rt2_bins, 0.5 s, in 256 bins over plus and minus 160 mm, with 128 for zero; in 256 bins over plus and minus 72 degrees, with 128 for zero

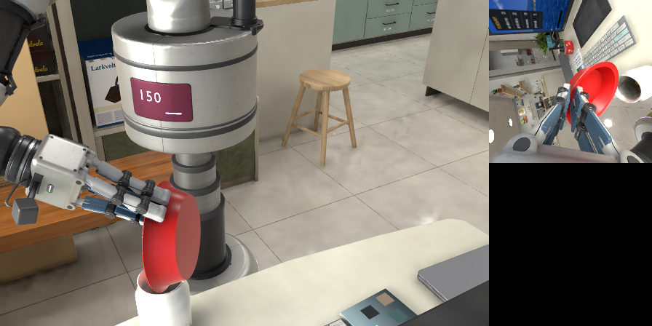R 576 186 276, -30 84 -45, -19 -51 -84, 9. Camera 1058 468 663, -83 -25 -51, -29 96 0

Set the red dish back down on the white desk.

0 87 186 134 92 122 159 255
